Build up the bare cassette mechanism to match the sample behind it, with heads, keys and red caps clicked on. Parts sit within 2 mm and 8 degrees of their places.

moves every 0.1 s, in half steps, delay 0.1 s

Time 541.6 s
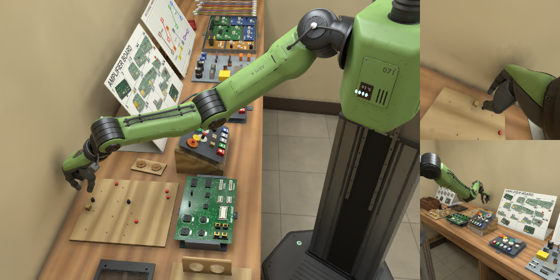C539 R406696444500600500404500528009t515530624i515564625m507544574r490540566e494656474

R497496496512482496500i500501500
R497496494514476498500
R497498494516472498500
R499498494518468499500
R499500494518468499500
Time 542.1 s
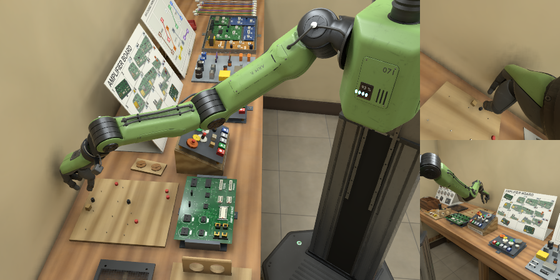C539 R405696443501599512400500509010t515529624i515565625m507544574r490540566e494655472

R501500494518468501500
R501500494518468501500
R501502492518466501500
R503502493519468503500
R503504493519468505500
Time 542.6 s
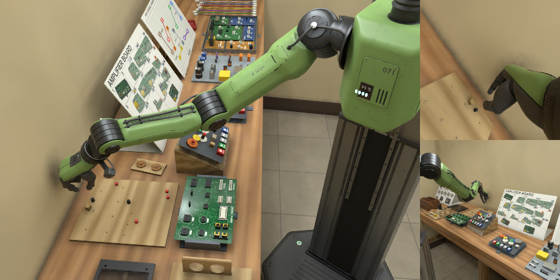C539 R405696442494596528402500480010t515529624i515565625m507544574r490540566e495657473

R503504495519468505500
R503504493519468507500
R505506493520468509500
R507508495518468510500
R508508497518470510500
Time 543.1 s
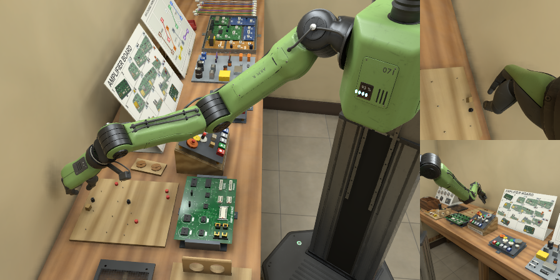C539 R406697441478589540412500453010t515529624i515565625m507544574r490540566e498661476

R506510497518470512500
R508514497518468514500
R508516497516470514500
R508520499514470514500
R508524499512472514500
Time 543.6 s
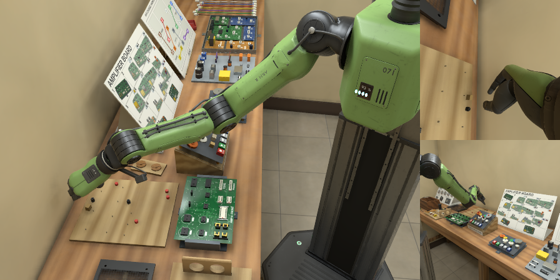C539 R407699441459580545426500432010t515529624i515565625m507544574r490540566e502665480

R506536501510476513500
R504542501507482509500
R502544500505488503500
R502536500
R502520500500498500500
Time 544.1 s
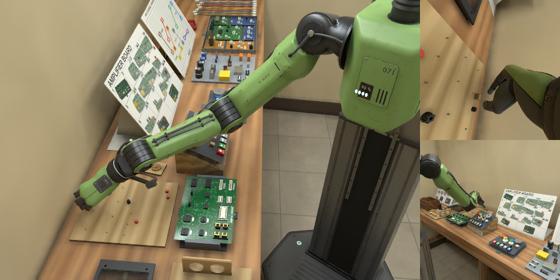C539 R407709441444572541441500419010t515529624i515565625m507544574r490540566e506669484

hold
hold
hold
hold
R496508501
R492516503500498500500
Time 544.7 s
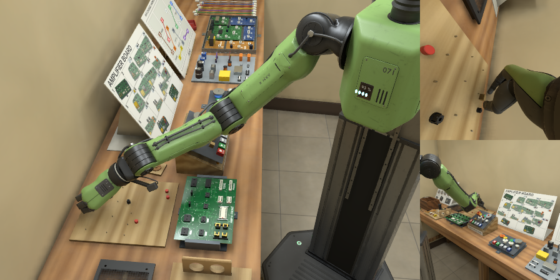C539 R407710441444572541441500419010t515529624i515565625m507544574r490540566e507670484

R494518503
R498512500t500503500i500496500
R500506500t500504500i500495500
Ri500495500
Rt500503501
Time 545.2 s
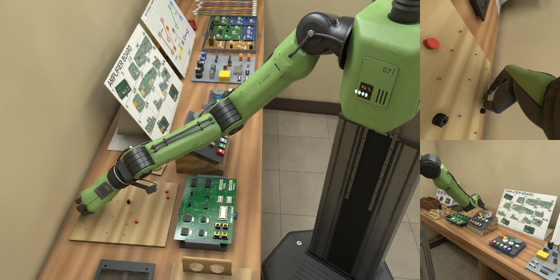C539 R406713442444572541442500419005t515532624i515561626m507544574r490540566e506670483

Rt500501500i500497499m500500499r500500499
Rm500500497r500500498
Rt501503499i501495499
Rt501504499m500500497r500500498
Ri500497499
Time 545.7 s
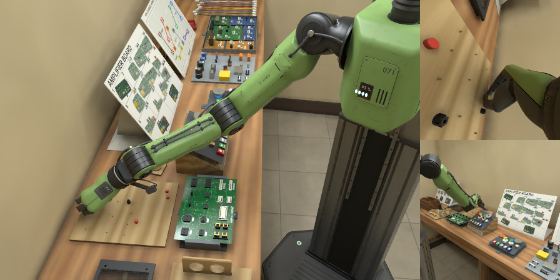C539 R406713442444572541442500419004t515532624i516559625m507544572r490540564e506670483

R500494500t500504499i500497499
R500484498500502500500
R503470495
R511462490500502500500
R527462478500498500500
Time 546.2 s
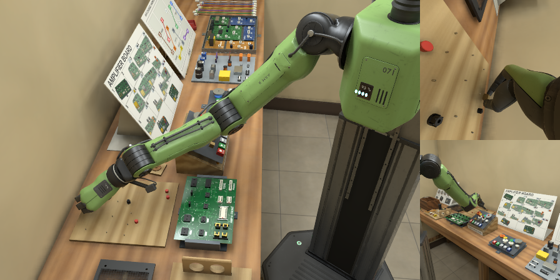C539 R406710441444572541441500419004t515533624i516559625m507544571r490540563e506669484

R543472463500492500500
R545500461500488500500
R538526468500486500500
R521536481500490500500
R511534490500494500500
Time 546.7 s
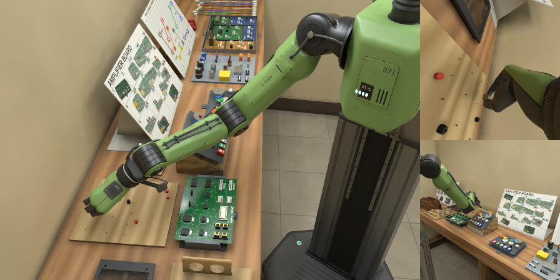C539 R415707434441572537447500415004t515533624i516559625m507544571r490540563e510673485

R504526497500496500500
R502518500
R500510500
R500506498498502498500
R498500498492516489500
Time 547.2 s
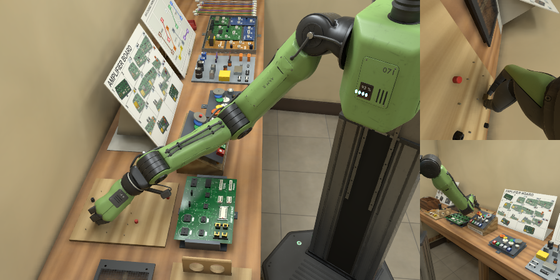C539 R416713433440572535450500413004t515533624i516559625m507544571r490540563e512674484

R494498499485534478500
R492496497475550469500
R490496499469560468500
R490498501465564471500
R492498503464566475500
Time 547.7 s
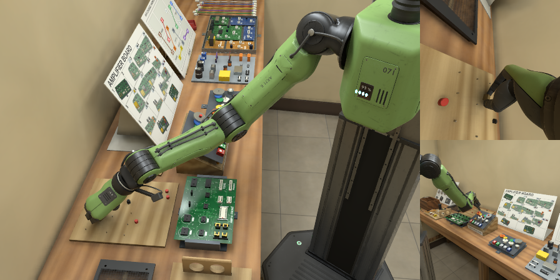C539 R416713432471589536422499438004t515533624i516559625m507544571r490540563e505669474

R495498505463568481500
R495500509461568485500
R495500509460568492500
R497500508459568496500
R499500510458566502500
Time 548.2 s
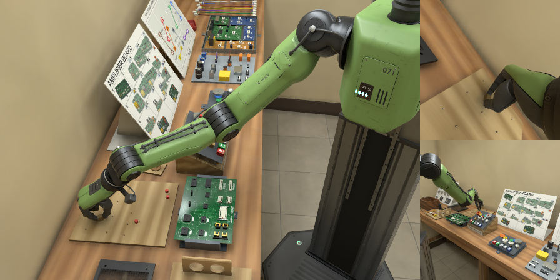C539 R415714433498599514401500487004t515533624i516559625m507544571r490540563e502665471

R501500510456564506500
R503502510457556510500
R503502508463544511500t501502500i500498500
R503502504477524507500t500501500i500499500
R502502500490508503500t500499500i500501500
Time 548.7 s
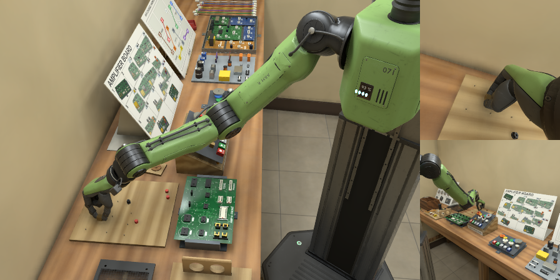C539 R416714434490597477408500540004t515533624i516559626m507544571r490540563e505668478

Rt500498500i500502500
R500500500500500500500t500496500i500503500
Rt500496500i500504500
hold
Rt500499500i499503500m500500501r500500501
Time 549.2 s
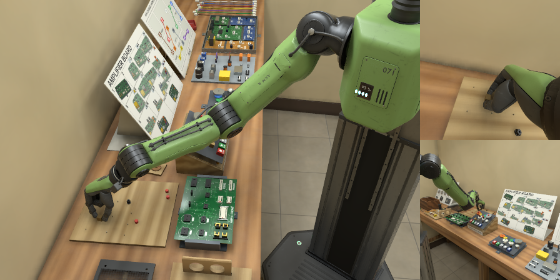C539 R416714433489596475409500541009t515529624i516562626m507544571r490540563e505669479

Rm500500502r500500502
hold
Rm499500502r500500502
hold
R500496500m500500502
R500488498504498497500m500500501
R500480500510496497500t500503500i500497500
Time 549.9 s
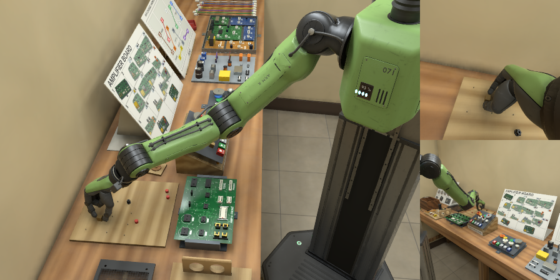C539 R416713433489596475409500541011t515528624i515565626m506544574r490540566e505668479

R503480504515490494500t501503499i501495499m500500499r500500499
R505484509519486493500t500503500i500497500m500500501r500500501
R503490508519482493500t501503499i501496499m500500499r500500499
R500496502519480493500t500501500i500501500m500500501r500500501
R500498498512484496500
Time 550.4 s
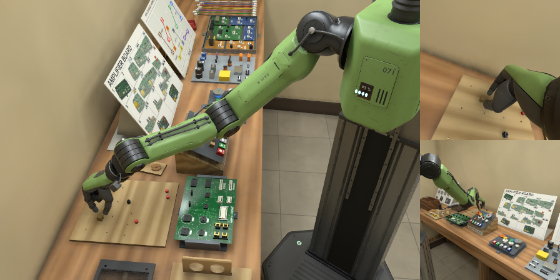C539 R416710435497599490404500529004t515533624i516560625m506544574r490540565e503666476

R500500498t500499501
hold
hold
R495500491500498500500
R491500483500494500500
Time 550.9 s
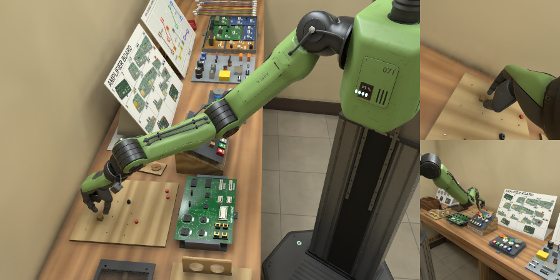C539 R416710435498600492403500525006t515532625i516562625m506544575r490540566e502666475

R494504485500494500500
R497508494
R500508500
R500506502
hold
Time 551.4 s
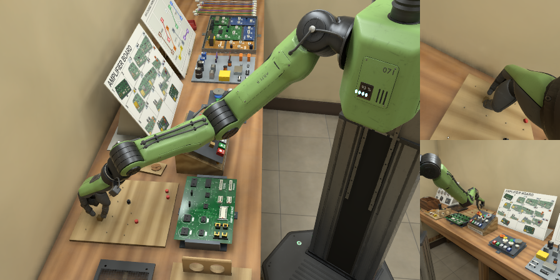C539 R415711433498600492403500522006t515532625i516562625m506544575r490540566e502665474

R500502500
Rt500505500i500496500
Rt500506500
Rt500506500i500495500
Rt500506500i501495500
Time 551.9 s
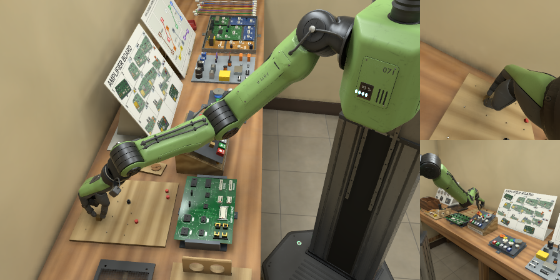C539 R415711433498600492403500523001t515536625i516559626m506544575r490540566e502665474

Rt500504499i500497499m500500499
Rt500507497i501493497m500500498r500500498
Rt501507497m500500497r500500497
Rt501508497i501493498m500500497
Rt501506498i501494499m500500497r500500497
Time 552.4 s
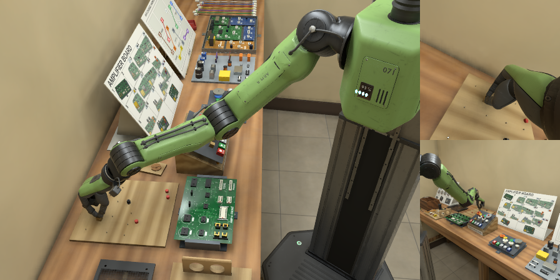C539 R415711433498600492403500523000t515541623i516554624m506544572r490540564e502665474

Rt501507498i501493498m500500497r500500497
Rt500509497i501493497m500500497
Ri501492497m500500497r500500497
R502506500502498500500t501509497m500500497
R502510500m500500497r500501497
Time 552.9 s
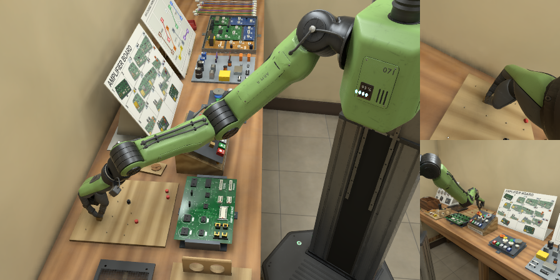C539 R415711433498600492402500522000t515541623i516554624m507544567r490540560e502665474

Rm500500497
hold
R502506500m500501497r500501498
R500502500
R500498500
R500494500500502500500
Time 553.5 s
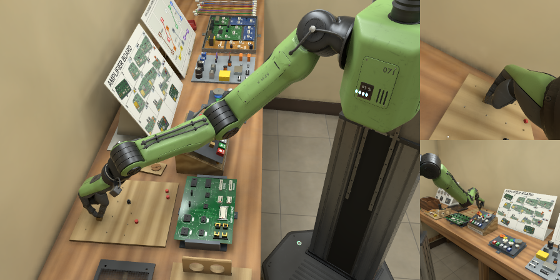C539 R415711433498600492402500522000t515541624i516553625m507545563r490542556e502665474

R500488500
R500486500500502500500
R500484500500502500500
R500486500500502500500
R500490498
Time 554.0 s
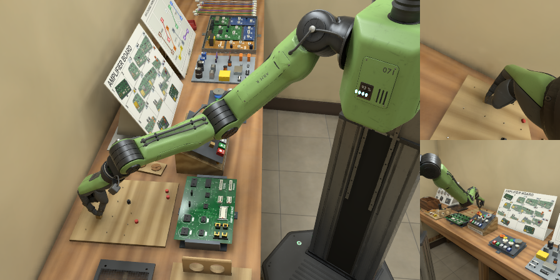C539 R415708433498600492403500523000t515541623i516553625m507545563r490542556e501665474

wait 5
R502500500
hold
hold
hold
R502482500500502500500
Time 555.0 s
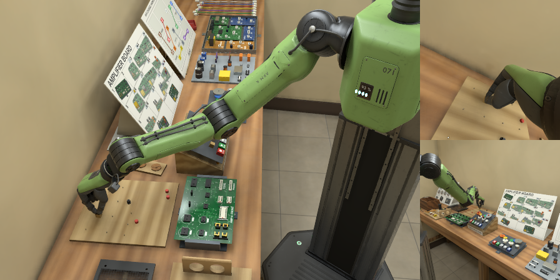C539 R415707433498600492403500523000t515541623i516553625m507545563r490542556e501665474

R504462497500504500500
R505438493500506500500
R509422493500506500500
R510408488500504500500
R514402488
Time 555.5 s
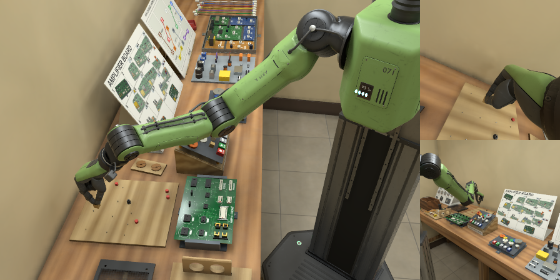C539 R417694432497600492404500527000t515541623i516553625m507545563r490542556e500663474

R518400483
R521400481500498500500
R527402474500492498500
R532406469500488498500
R543418459500482500500
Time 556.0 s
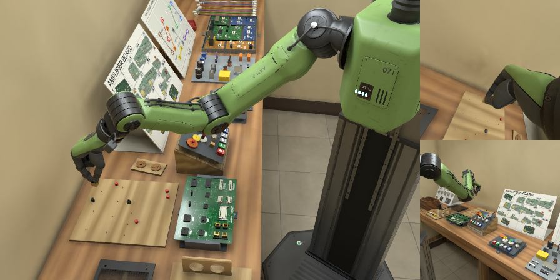C539 R423666426498600492403500523000t515541623i516553625m507545563r490542556e495656468

R552432452500478500500
R559458445500474498500
R560482443500472498500
R553502448500474500500
R543508459500480500500
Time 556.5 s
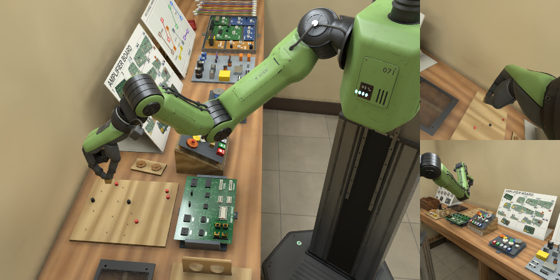C539 R436657414499600492400500504000t515541623i516553625m507545563r490542556e496656461

R525506476500488500500
hold
hold
R500500498500500498500
R500500498
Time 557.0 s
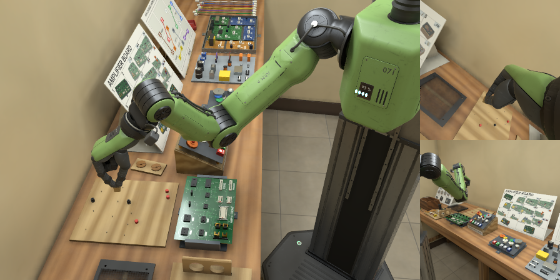C539 R440658410500600492400500496000t515541623i516553625m507545563r490542556e499659458

hold
B499500499
B495500496
B487500489
B477500481
